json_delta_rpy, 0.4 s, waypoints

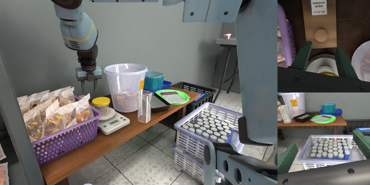R 346 -255 146, 49 87 -7, 86 -47 18, 110. L 367 707 126, 19 18 -97, 62 -78 -3, 46. Base. Camera -322 322 410, 91 17 -37, 18 -98 0

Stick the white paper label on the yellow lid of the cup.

{"left": {"position": {"x": 34.2, "y": 47.9, "z": -7.7}, "rotation": {"roll": 3.9, "pitch": -7.3, "yaw": 13.1}}, "base": {"forward": 0.1, "left": 0.1, "turn_left": 0.0}}
